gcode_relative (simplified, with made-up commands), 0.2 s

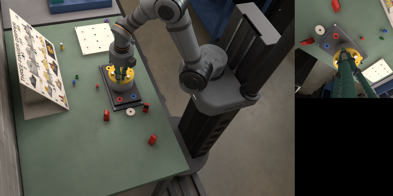R 412 -122 115, 0 0 -100, 100 -5 0, 17. Base. Camera 679 626 1138, -28 -49 -82, -93 33 12

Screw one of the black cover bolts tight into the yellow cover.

G91 G1 X0.0 Y0.0 Z0.0 A0.0 B0.0 C-0.2 S0.0
